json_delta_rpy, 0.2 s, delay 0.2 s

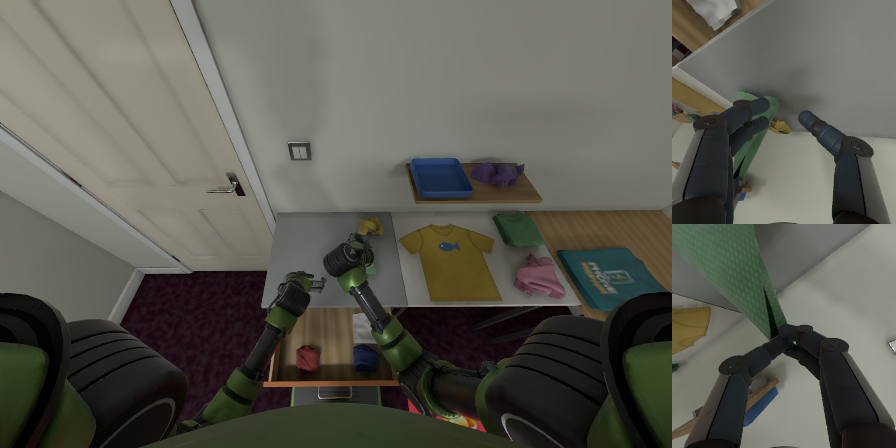R 533 -85 1044, 81 -4 -58, 32 87 38, 0, tips 0 -1 143, 12 3 146, -12 4 146. L 420 76 937, 42 -45 -79, 53 82 -19, 32, tips 0 25 146, 12 -24 147, -12 -24 147. Base. Head 0 55. Camera 104 0 1758, 57 0 -82, 0 -100 0

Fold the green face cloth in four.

{"right": {"position": {"x": 18.1, "y": 6.6, "z": -19.8}, "rotation": {"roll": 0.3, "pitch": 1.5, "yaw": 0.6}}}
